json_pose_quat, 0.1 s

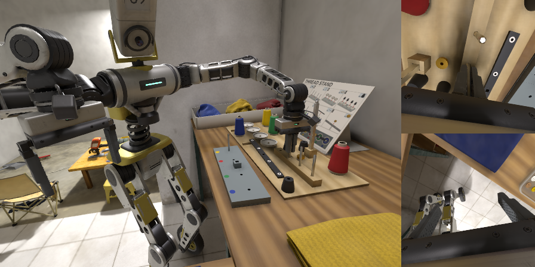R 310 -347 1037, 0 0 -100, 0 -100 0, 110. L 531 250 871, 0 0 -100, -70 -71 0, 7. Base. Camera 681 -445 1208, -60 72 -35, 79 61 -9
{"right": {"position": [0.310, -0.347, 1.037], "rotation": [0.000, 1.000, 0.000, 0.000], "gripper": 0.110}, "left": {"position": [0.531, 0.250, 0.871], "rotation": [0.001, 0.924, -0.381, 0.000], "gripper": 0.007}, "base": [0.000, 0.000, 0.000]}

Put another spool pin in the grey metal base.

{"left": {"position": [0.531, 0.250, 0.894], "rotation": [0.001, 0.925, -0.381, -0.001], "gripper": 0.000}}
